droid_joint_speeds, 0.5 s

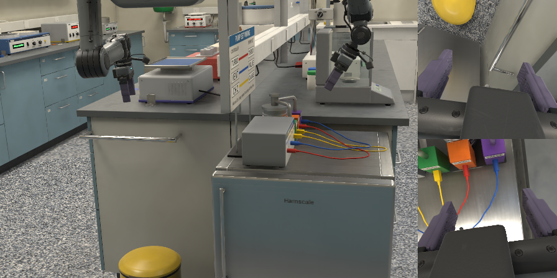R joints 56 88 -96 81 -50 35 1, 297 -550 196, 5 50 -87, 99 -10 -1, 94. L joints -23 -4 0 121 4 -94 89, 317 225 154, 8 -7 -99, 99 8 7, 94. Torso joints 669. Base. Camera -1777 -414 562, 95 15 -27, 14 -99 -3

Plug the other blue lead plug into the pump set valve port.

done
